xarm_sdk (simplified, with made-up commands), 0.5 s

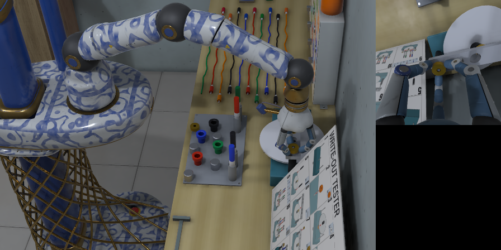R 647 -182 139, 0 0 -100, 72 69 0, 30, tips 0 -22 147, 20 11 147, -20 12 147. Base. Camera 544 -1331 1302, -11 72 -68, 99 8 -7
arm.set_servo_cartesian([646.8, -181.6, 138.5, -180.0, -0.2, 133.6])
arm.set_gripper_position(178)
arm.move_thumb(0.0, -22.5, 146.7)
arm.move_index(20.0, 10.5, 147.2)
arm.move_middle(-19.8, 12.5, 146.7)
base.move(0.0, 0.0, 0.0)

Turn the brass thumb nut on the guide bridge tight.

arm.set_servo_cartesian([646.1, -181.4, 138.6, -179.9, -0.2, 145.4])
arm.set_gripper_position(220)
arm.move_thumb(0.0, -25.7, 146.7)
arm.move_index(22.7, 12.3, 146.1)
arm.move_middle(-22.8, 13.6, 146.8)
